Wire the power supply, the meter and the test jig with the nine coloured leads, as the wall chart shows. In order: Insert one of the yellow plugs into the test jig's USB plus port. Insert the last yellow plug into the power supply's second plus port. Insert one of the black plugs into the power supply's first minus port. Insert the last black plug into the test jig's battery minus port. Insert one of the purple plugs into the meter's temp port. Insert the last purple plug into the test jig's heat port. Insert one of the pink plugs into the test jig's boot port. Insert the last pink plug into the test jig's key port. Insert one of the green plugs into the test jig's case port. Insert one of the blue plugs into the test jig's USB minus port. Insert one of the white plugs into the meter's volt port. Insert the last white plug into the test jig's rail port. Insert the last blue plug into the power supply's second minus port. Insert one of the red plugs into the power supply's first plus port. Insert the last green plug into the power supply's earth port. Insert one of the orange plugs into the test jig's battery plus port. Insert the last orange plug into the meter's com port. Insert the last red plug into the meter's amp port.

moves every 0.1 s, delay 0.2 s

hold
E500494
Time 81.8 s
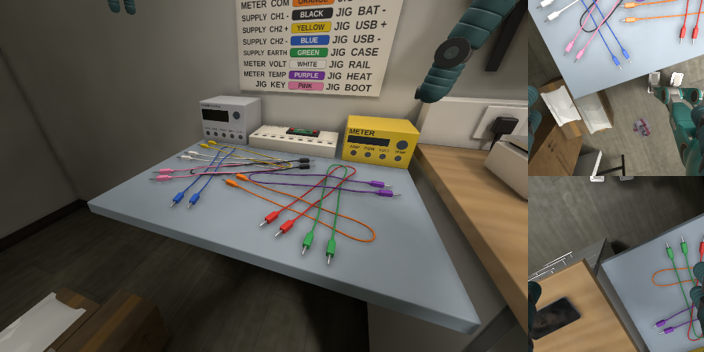C528 R541499281500600500427499569126t500425646i512574647m488574647e589450223 L453478347500600500573500431126t500575645i512426647m488426647e392426306 E544529

E500484
E500476
E500480
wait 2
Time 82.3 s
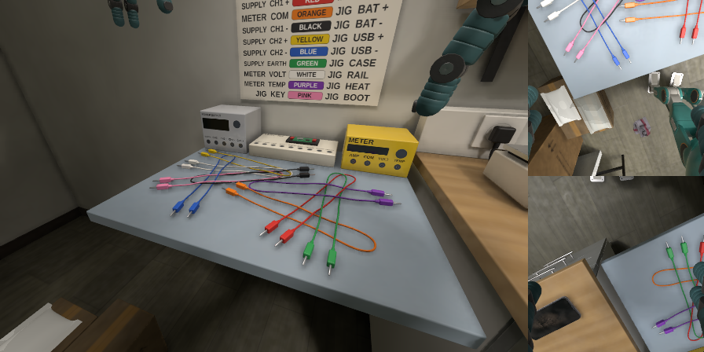C526 R541500280500600500427499569126t500425646i512574647m488574647e589451223 L453479347500600500573500431126t500575645i512426647m488426647e392427305 E544526

hold
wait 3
E500502
E500515
E500534
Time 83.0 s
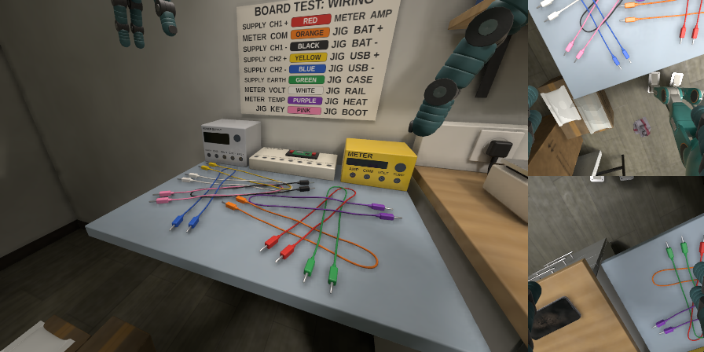C523 R541501280500600500427499569126t500425646i512574647m488574647e589451223 L453480347500600500573500431126t500575645i512426647m488426647e392428305 E544524

E500546
E500540
hold
hold
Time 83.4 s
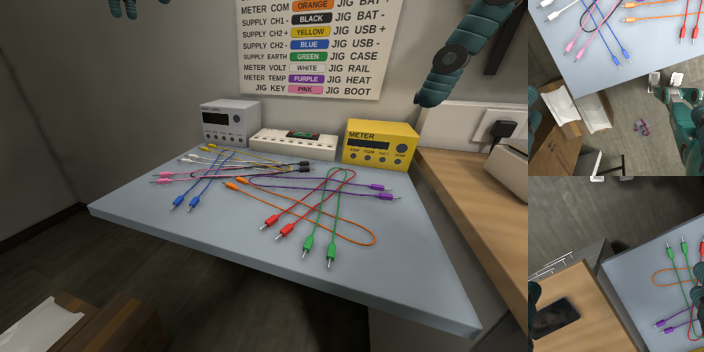C529 R541498281500600500427499569126t500425646i512574647m488574647e589449224 L453478347500600500573500431126t500575645i512426647m488426647e392426306 E544530

hold
hold
hold
hold
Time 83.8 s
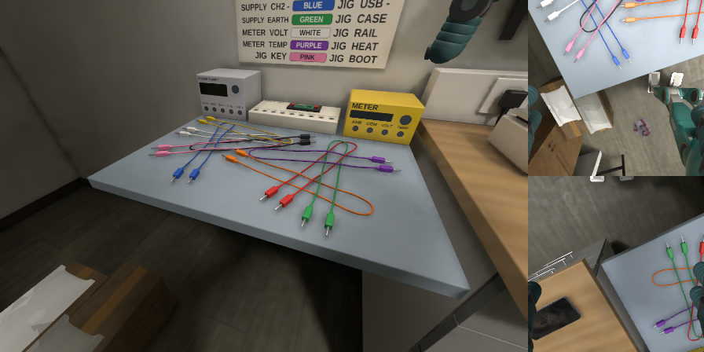C534 R541497281500600500427499569126t500425646i512574647m488574647e589448224 L453476348500600500573500431126t500575645i512426647m488426647e392424307 E544535

R500499500t500501500i500499500m500499500 L500499500t500498500i500502500m500502500
R500497500t500510500i500490500m500490500 L500497500t500490500i500510500m500510500
Rt500512500i500488500m500488500 Lt500488500i500512500m500512500
Rt500511499i500489499m500489499 Lt500489500i500511500m500511500
Rt500508499i500490499m500490499 Lt500492500i500511500m500511500
Rt500506500i500489500m500489500 Lt500494500i500511500m500511500
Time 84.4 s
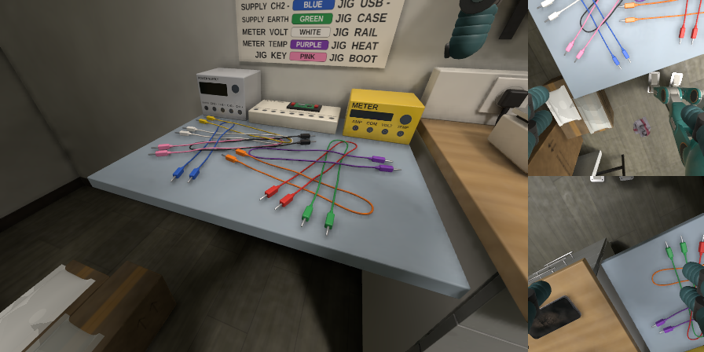C534 R541496281500600500427499569111t500435646i512563647m488563647e589447224 L453475348500600500573500431110t500565646i512437647m488437647e392424306 E544535

Rt500506500i500488500m500488500 Lt500495500i500511500m500511500
Rt500506500i500488500m500488500 Lt500494500i500511500m500511500
Rt500507500i500488500m500488500 Lt500493500i500511500m500511500
Rt500508500i500488500m500488500 L499501501500499500500t500492500i500511500m500511500
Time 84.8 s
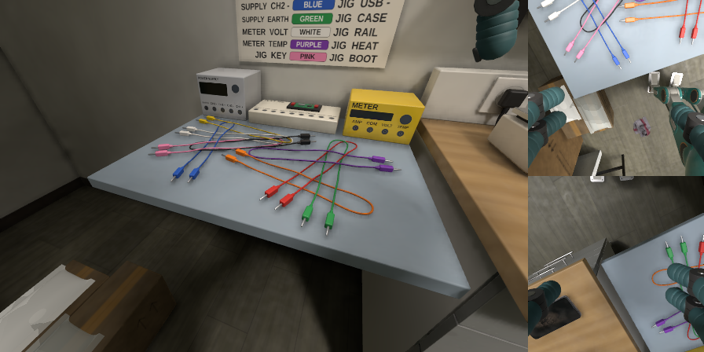C534 R541496281500600500427499569089t500444646i512550647m488550647e589447224 L453475348500600500573500431090t500557646i512450647m488450647e392424306 E544535

Rt500509500i500488500m500488500 L498503502500498499500t500492500i500512500m500512500
Rt500509500i500488500m500488500 L497504504500496499500t500491500i500512500m500512500
Rt500509500i500488500m500488500 L496506505500495499500t500491500i500512500m500512500e497503500
Rt500509500i500488500m500488500 L495508506501494499500t500491500i500512500m500512500e496504500
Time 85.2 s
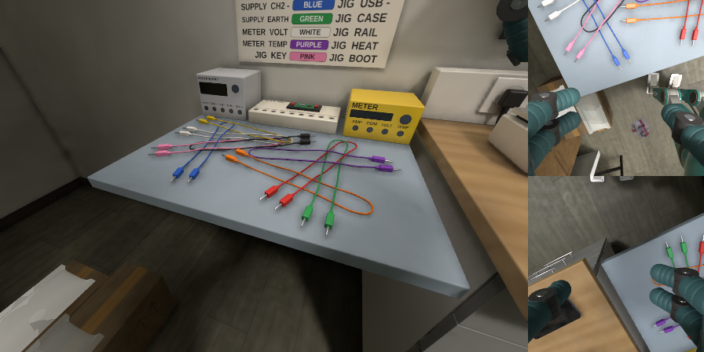C534 R541496281500600500427499569065t500453646i512536647m488536647e589447224 L453476349501600500574499433067t500547646i512463647m488463647e391425307 E544535

Rt500511500i500488500m500488500 L496509506501494499500t500489500i500513500m500513500e495508502
Rt500512500i500495500m500495500 L496511507500493498500t500488500i500507500m500507500e496511504
Rt500512500i500495500m500495500 L497513508500492498500t500487500i500506500m500506500e496512505
Rt500512500i500496500m500496500 L499515508500492498500t500487499i500504499m500504499e498512506
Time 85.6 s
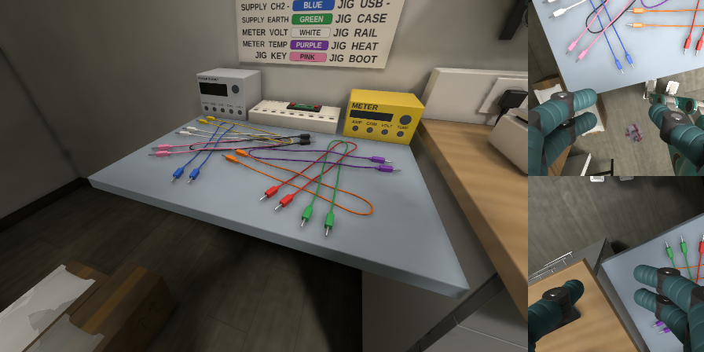C534 R541496281500600501427499569040t500465646i512522647m488522647e589447224 L451480351502600500579498439041t500535646i512478647m488478647e390428307 E544535

Rt500503499i500497499m500497499 L500516507500492499500t500496499i500504499m500504499e497513506
Rt500512496i500488497m500488497 L502519507499492499500t500487495i500512496m500512496e499515509
Rt500505500i500499500m500499500 L504519508499491499500t500496500i500501500m500501500
Rt500511497i500493498m500493498 L507520507499492499500t500488497i500507498m500507498e502514510
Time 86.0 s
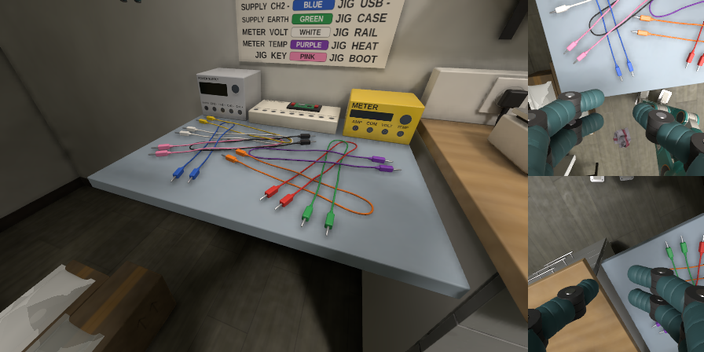C534 R541496281500600500427499569024t500476645i512517646m488517646e589447224 L451486355505600500586496449023t500523645i512483646m488483646e388433310 E544535

Rt500498502i500504502m500504502 L510521506500493499500t500503502i500495502m500495502e504512511
Rt500498501i500504501m500504501 L514520505500493500500t500502501e506510511
Rt500497502 L516518504501494500500t500504502e509510512
L518519503501495501500e512508513
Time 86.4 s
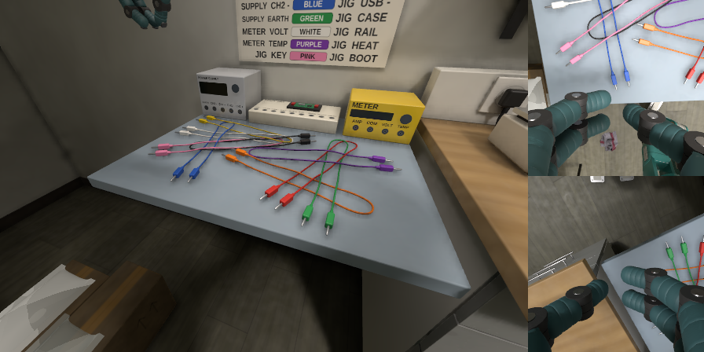C534 R541496281500600500427499569013t500483644i512514646m488514646e589447224 L455495357506600500591494460013t500516644i512486646m488486646e389439314 E544535

L519519503501495502500e514506513
L521514503503496502500e516504513
L521515501503496503500e518502513
L520509502504497503500e517500511
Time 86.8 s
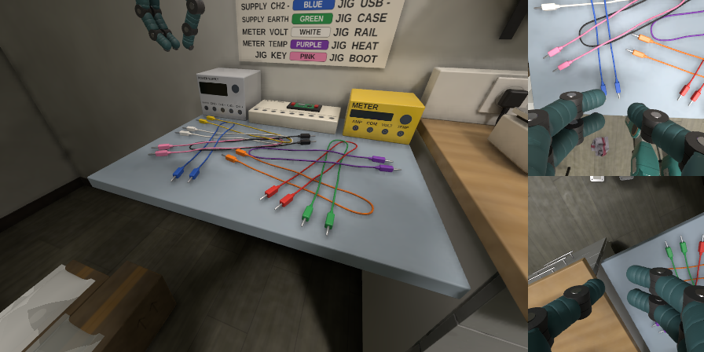C534 R540496282500600501427499569019t500482645i512517646m488517646e589447224 L462501359505600502594496466018t500519645i512483647m488483647e394443319 E544535

L519508502504498503500e518497510
L518507502505498503500e517494508
L517503502506497503500e517490506
L515503502506498504500e518491506
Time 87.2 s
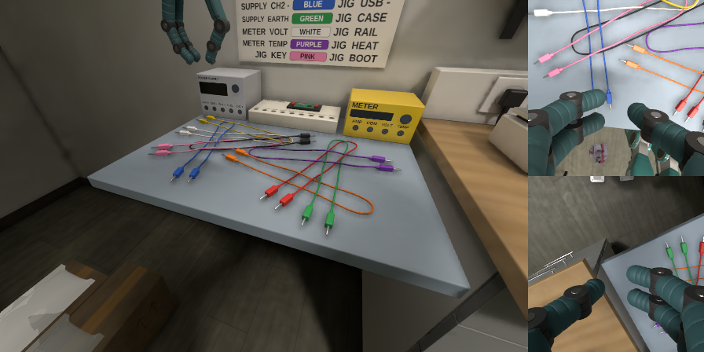C534 R541496281500600500427500569019t500482645i512517646m488517646e589447225 L471507360499600508595503470018t500519645i512483647m488483647e402443325 E544535

L513500503507498503500e518490505
L511498504507498503500e515489503
L509498504507498503500e514489502
L508495504507499502500e511488500
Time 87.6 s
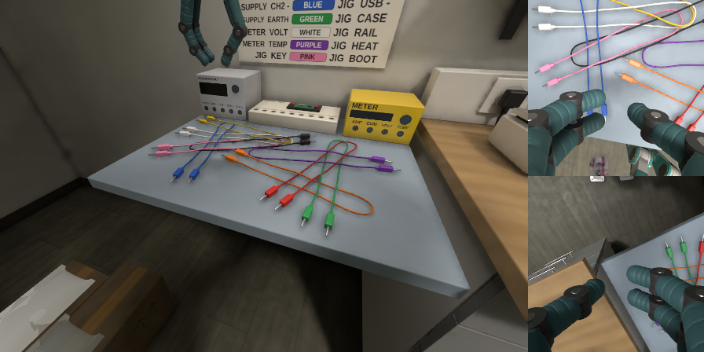C534 R541496282500600500427499569019t500482645i512517646m488517646e589447224 L477507361494598517596511474018t500519645i512483647m488483647e409439327 E544535

L506496504506499502500e511489500
L505496504505499502500e509491500
L504495504505499502500e507491499
L502496503504499502500e506492499
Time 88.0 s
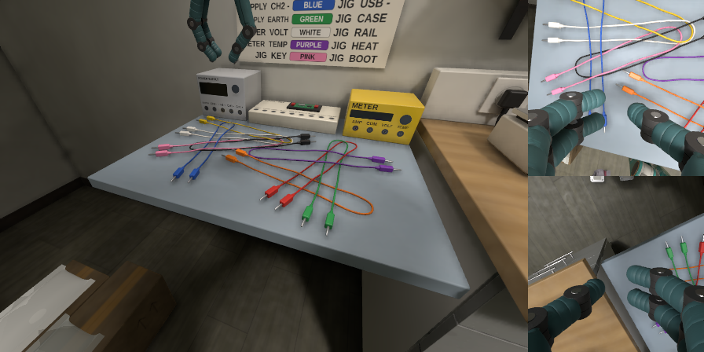C534 R541496281500600500427499569019t500482645i512517646m488517646e589447224 L480506363490596526596516477018t500519645i512483647m488483647e415434328 E544535

L501497502503499501500
L501498502
L500498501501500500500
hold
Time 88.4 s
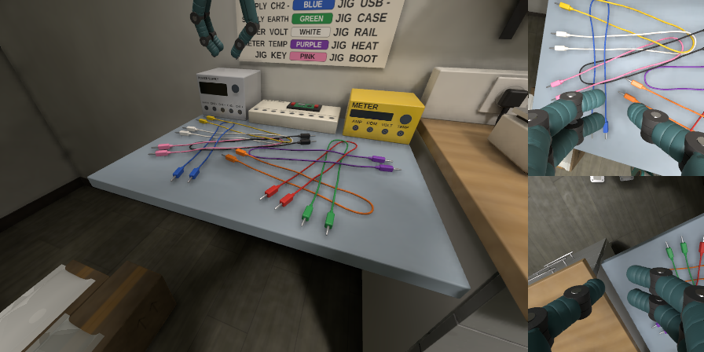C534 R541496281500600500427499569019t500482645i512517646m488517646e589447225 L480504365487594531596520480018t500519645i512483647m488483647e417431328 E544535

hold
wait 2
R501501502501500500500
R503501506503499499500
R505501510506499499500e501497497
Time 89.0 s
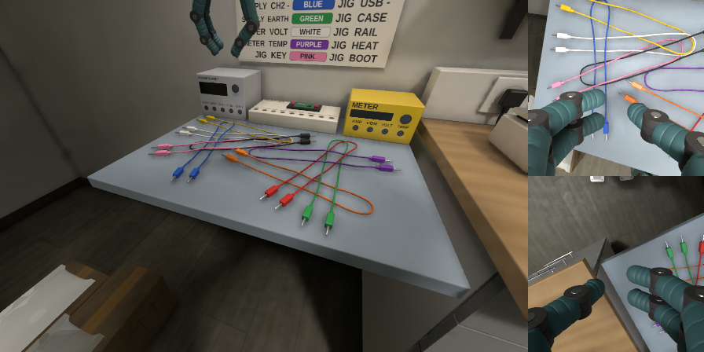C534 R541496281500600500427499569019t500482645i512517646m488517646e589447224 L480504365487594532596520480018t500519645i512483647m488483647e417431327 E544535

R507502514508499498500e502495496
R508502517510498497500e502495495
R511502521513497497500e503497494
R513499525515495496500e504495492
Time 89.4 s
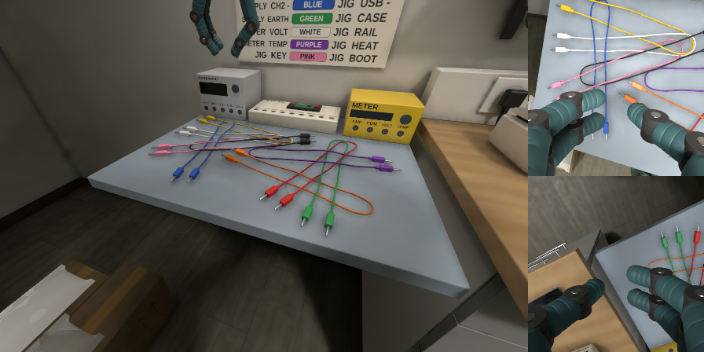C534 R543496286501600508427495568019t500482645i512517646m488517646e590446223 L480504365488594532596520480018t500519645i512483647m488483647e417431327 E544535

R515498527516494495500e505495492
R517495529518492493500e505494491
R518491531520490492500e505493489
R518487532522488490500e505492488
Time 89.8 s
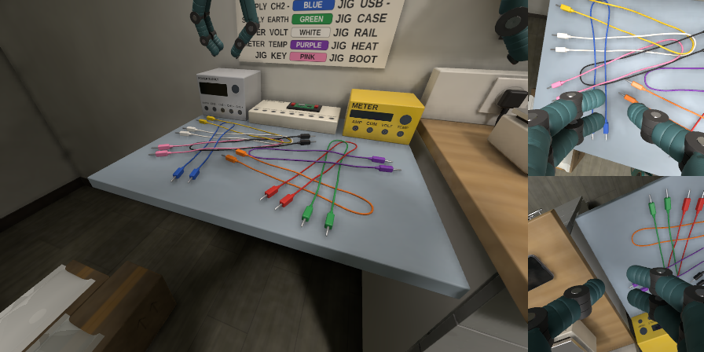C534 R548497297506596529422486561019t500482645i512517646m488517646e591445221 L480504365487594532596520480018t500519645i512483647m488483647e417431327 E544535

R517485531522486489500e506492487
R515481530523483487500e506492486
R513477527523481485500e506492485
R508475522522479483500e506491484
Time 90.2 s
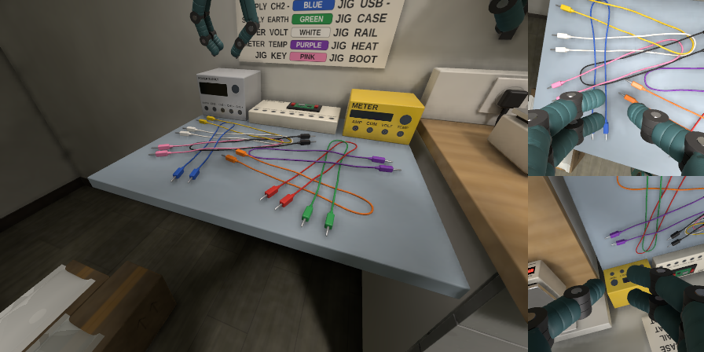C534 R556491311511581558411482541019t500482645i512517646m488517646e593441216 L480504365487594532596520480018t500519645i512483647m488483647e417431327 E544535

R503476516521476481500e506492483
R498476510520473479500e506492482
R493479503519471477500e506492481
R489484496517470477500e506493480
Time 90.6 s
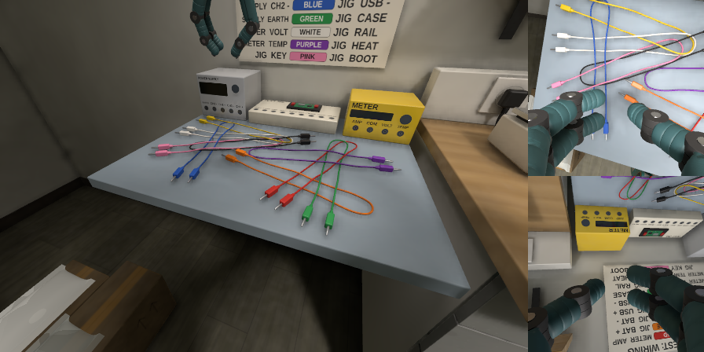C534 R559480321505556583400498507019t500482645i512517646m488517646e596437210 L480504365487594532596520480018t500519645i512483647m488483647e417431327 E544535

R487484490516471477500e505493479
R491484485515473479500e505494478
R495487482512475481500e505495478
R499493478509477482500e505497478
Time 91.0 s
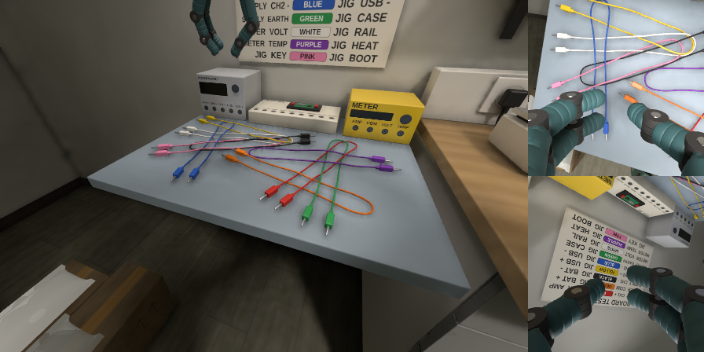C534 R555472321482534592411535470019t500482645i512517646m488517646e598434201 L480504365488594532596519480018t500519645i512483647m488483647e417431327 E544535

R502500474506477480500
R505511470502478479500
R509519466499479478500e503498478
R514525463495481477500e503499478
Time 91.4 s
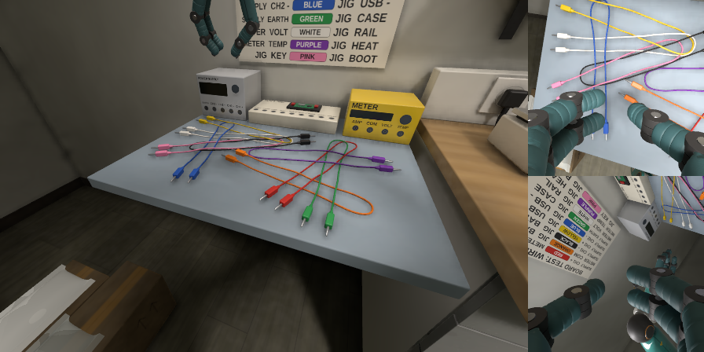C534 R553469311459530586440562450019t500482645i512517646m488517646e600432192 L480504365488594532596520480018t500519645i512483647m488483647e417431327 E544535

R522531460492483476500e502498478
R529535457489485476500e501498479
R535535456487487476500e500498479
R541535454485489475500e499498481
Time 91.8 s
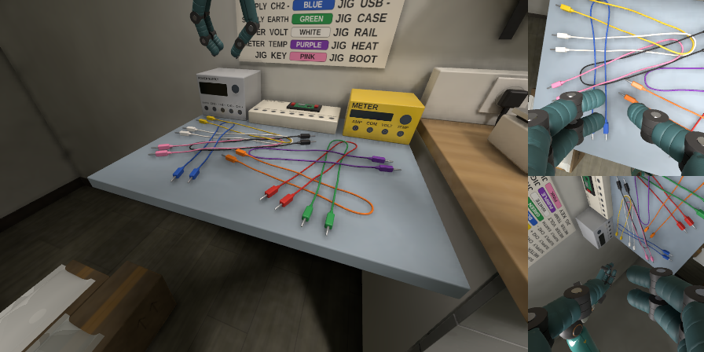C534 R559479295450550571480573434019t500482645i512517646m488517646e601431182 L480504365487594532596520480018t500519645i512483647m488483647e417431327 E544535

R546533453484491476500e499498482
R550530452483494477500e499499482
R552526452482496477500e499500483
R552519453482498478500e498499484
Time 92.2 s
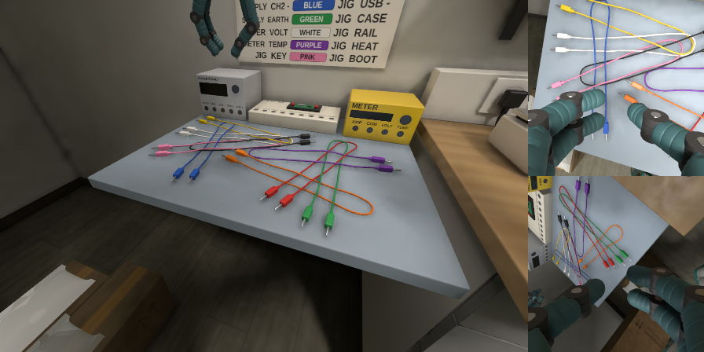C534 R577495275464578550516559421019t500482645i512517646m488517646e601430173 L480504365488594532596520480018t500519645i512483647m488483647e417431327 E544535

R551515453483500479500 L500500500
R549510455484501481500
R546506457484502482500
R542502460485503484500
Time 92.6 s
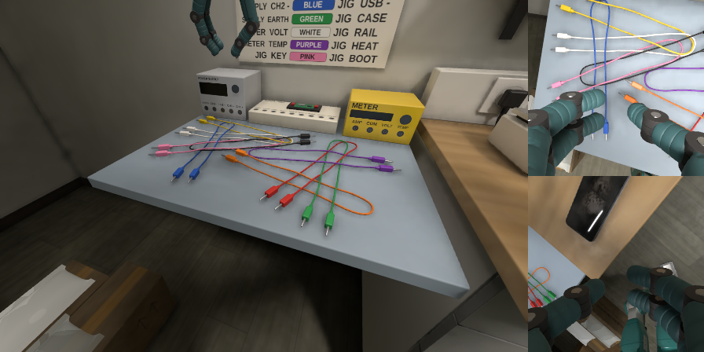C534 R600505254491596527533529410019t500482645i512517646m488517646e601431165 L480504365488594532596520480018t500519645i512483647m488483647e417431327 E544535

R537499464487503485500
R533497467489503487500e499503490
R528496471490503489500e500505491
R523496475491503490500e499501494
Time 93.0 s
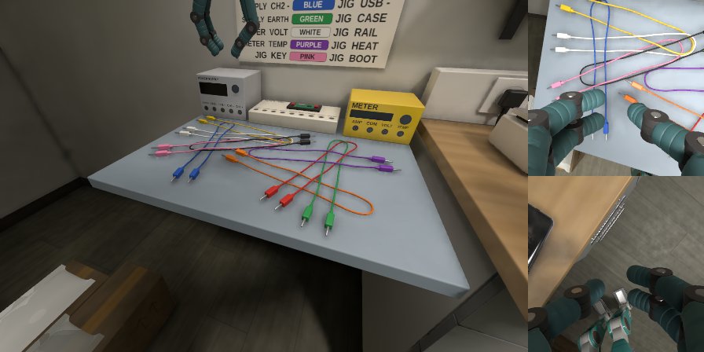C534 R620506235515599506533501406019t500482645i512517646m488517646e599430160 L480504365487594532596520480018t500519645i512483647m488483647e417431327 E544535

R518496480493503492500e499500496
R513496485495502494500
R509498489496502496500
R504498494
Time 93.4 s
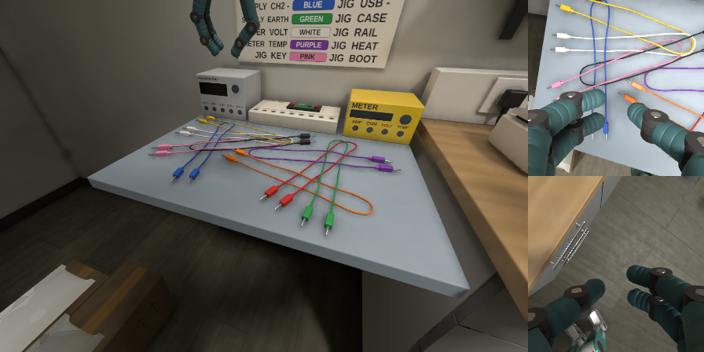C534 R630504224529595493528485405019t500482645i512517646m488517646e599431157 L480504365487594532596520480018t500519645i512483647m488483647e417431327 E544535

hold
R500500500
hold
hold
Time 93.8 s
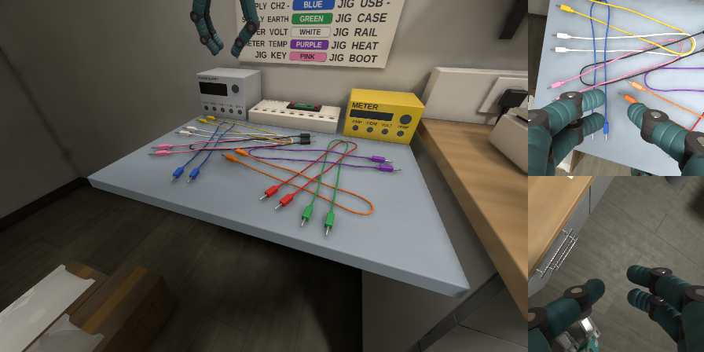C534 R633504221532594489525481405019t500482645i512517646m488517646e599431156 L480504365487594532596520480018t500519645i512483647m488483647e417431327 E544535

R493504509
R485509519
R474515532
R466520541
R460523548e505501552
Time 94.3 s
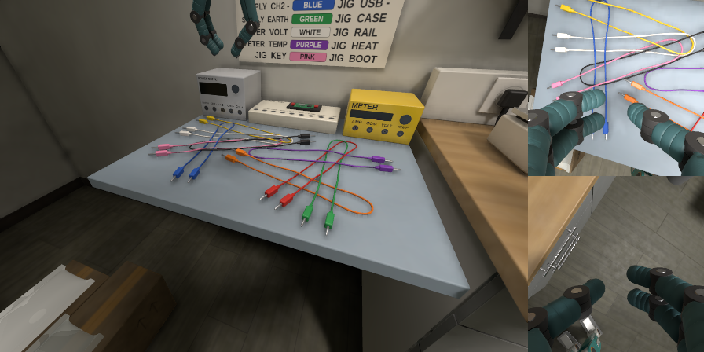C534 R630505225532594489525481405019t500482645i512517646m488517646e600431159 L481504365487594532596520480018t500519645i512483647m488483647e417431327 E544535

R459524549e501502558
R459523549e497505560
R460523549
R459524549
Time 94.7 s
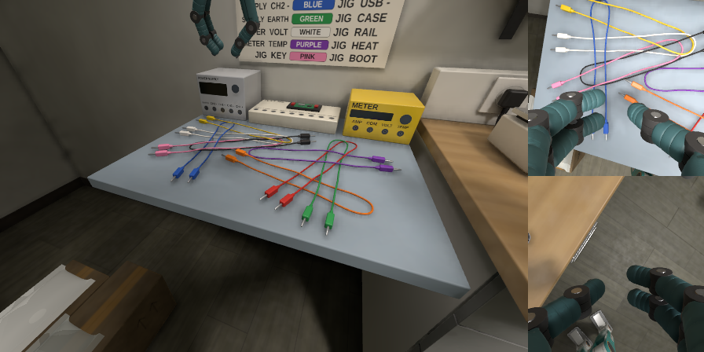C534 R614515244532594489525480405019t500482645i512517646m488517646e602432181 L480504365487594532596520480018t500519645i512483647m488483647e417431327 E544535

R459524548
R463521544
R468518539
R476514529e484510533
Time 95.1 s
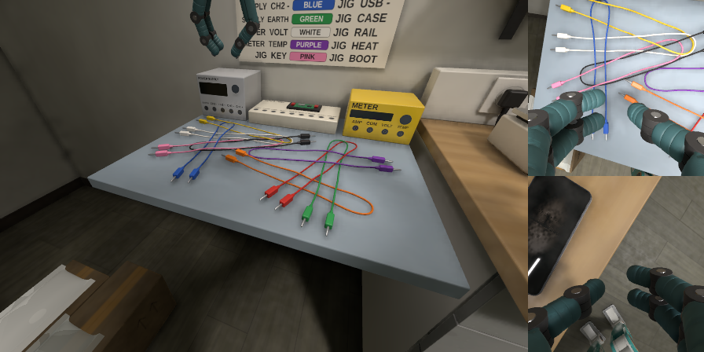C534 R596525264532594489525480405019t500482645i512517646m488517646e597438206 L480504365487594532596520480018t500519645i512483647m488483647e417431327 E544535

R484510519
R493504510
R498501503
hold
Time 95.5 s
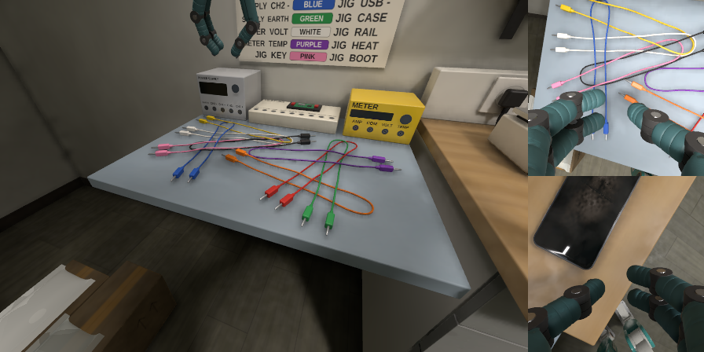C534 R585531277532594489525480405019t500482645i512517646m488517646e591443221 L480504365487594532596520480018t500519645i512483647m488483647e417431327 E544535

hold
hold
B501502502
B504506505
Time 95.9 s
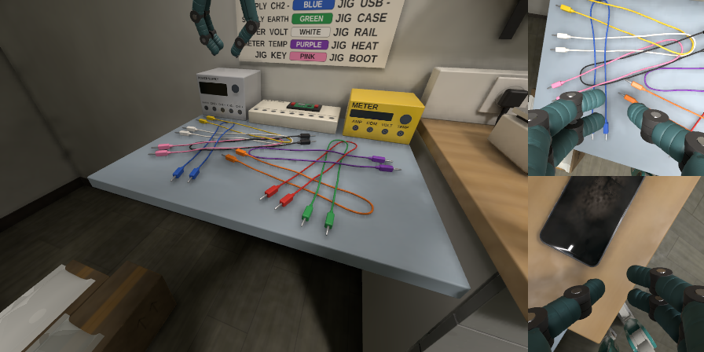C534 R584531278532594489525481405019t500482645i512517646m488517646e590443222 L480503365487594532596520480018t500519645i512483647m488483647e417431327 E544535

B507511509
B509516513
B512520516
B514523520
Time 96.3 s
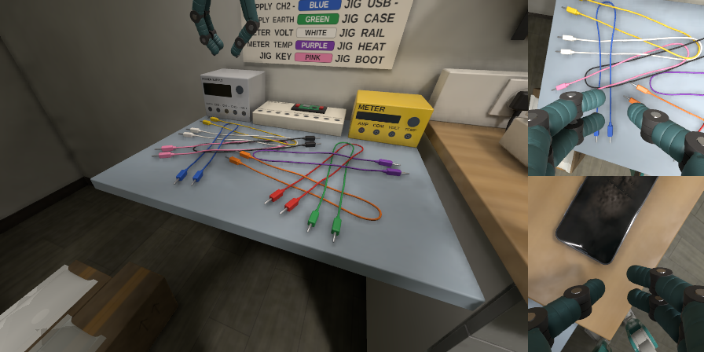C534 R585531278532594489525481405019t500482645i512517646m488517646e590443221 L480503365487594532596520480018t500519645i512483647m488483647e418431327 E544535

B516527523
B518530525
B519533527
B520535529
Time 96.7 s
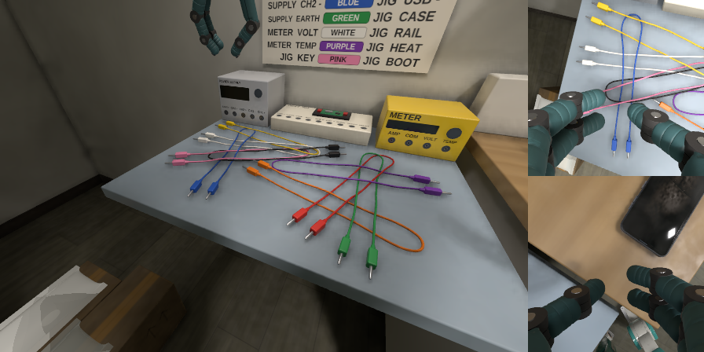C534 R585531278532594489525481405019t500482645i512517646m488517646e591443219 L480503365487594532596520480018t500519645i512483647m488483647e419431326 E544535

L500500500 B521537531
B522538532
B523538533
B523538532
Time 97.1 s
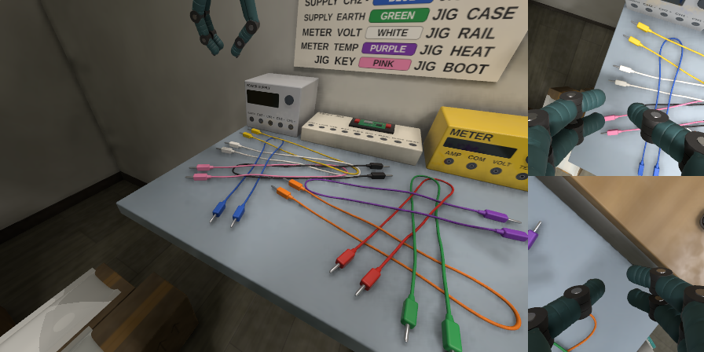C534 R585531278532594489525481405019t500482645i512517646m488517646e591443218 L481503365488594532596520480018t500519645i512483647m488483647e419431326 E544535

B522539532
B522538531
B521536530
B520534529
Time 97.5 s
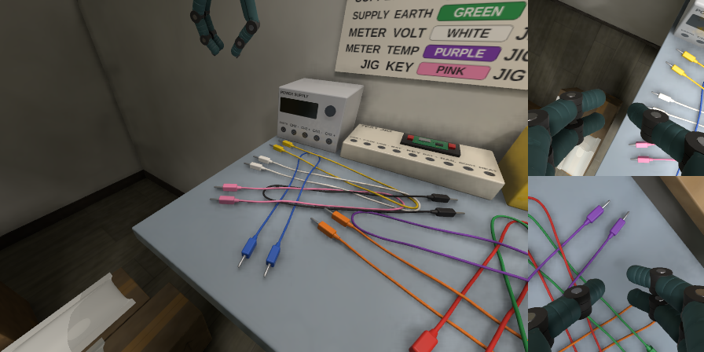C534 R585531278532594489525480405019t500482645i512517646m488517646e591443218 L481504365487594532596520480018t500519645i512483647m488483647e419431326 E544535

B518531527
B517528524
B515525521
B513522518
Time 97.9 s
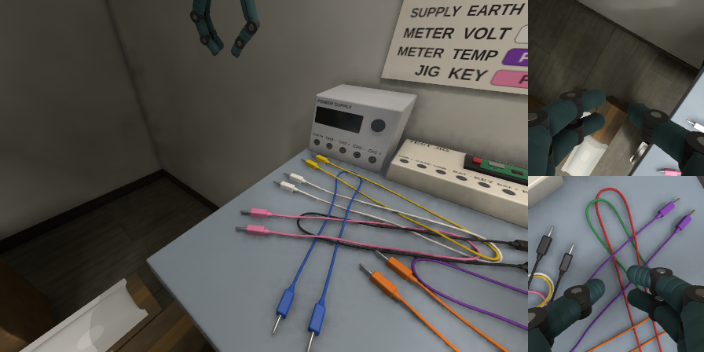C534 R585531278532594489525480405019t500482645i512517646m488517646e591443219 L481504365488594532596519480018t500519645i512483647m488483647e419431326 E544535

B510518515
B508513511
B505508507
B503504504
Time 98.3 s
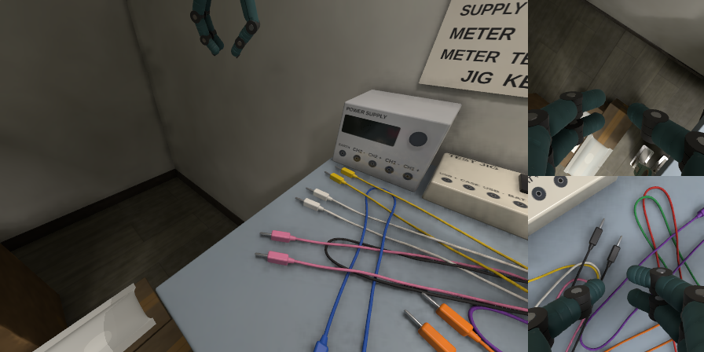C534 R585531278532594489525480405019t500482645i512517646m488517646e591443220 L481504365488594531596519480018t500519645i512483647m488483647e418431327 E544535

hold
hold
hold
hold
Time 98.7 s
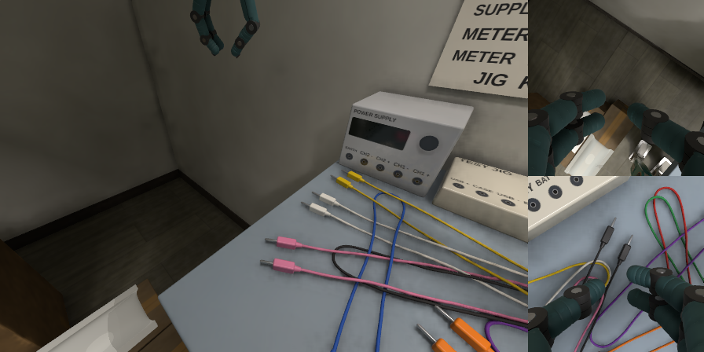C534 R585531278532594489525480405019t500482645i512517646m488517646e590443222 L481504365488594532596520480018t500519645i512483647m488483647e417431327 E544535

hold
E496501
E479506
E450515
E415525
E386534
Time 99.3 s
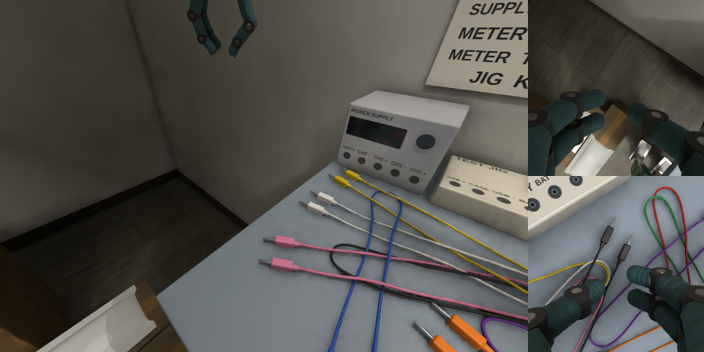C534 R583531280532594490527481406019t500482645i512517646m488517646e590443224 L478503364487594531596520482018t500519645i512483647m488483647e415431326 E542535

E366540
E360542
E368539
E390533
